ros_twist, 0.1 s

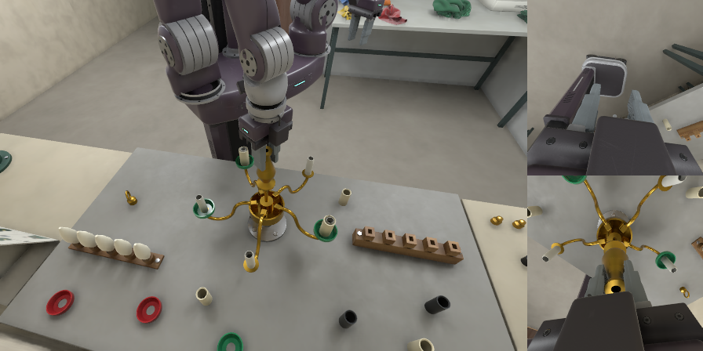R 313 -171 289, -2 -1 -100, 7 -100 0, 26. L 72 412 330, 0 0 -100, 100 -5 0, 42. Base. Camera 612 -390 670, -53 37 -76, 60 80 -3

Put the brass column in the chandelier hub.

right_twist: {linear: {x: 0.000, y: -0.001, z: -0.125}, angular: {x: 0.00, y: 0.00, z: 0.00}}
right_gripper: {position: 0.000}
left_twist: {linear: {x: 0.000, y: 0.000, z: 0.000}, angular: {x: 0.00, y: 0.00, z: 0.00}}
left_gripper: {position: 0.042}
cmd_vel: {linear: {x: 0.000, y: 0.000}, angular: {z: 0.00}}
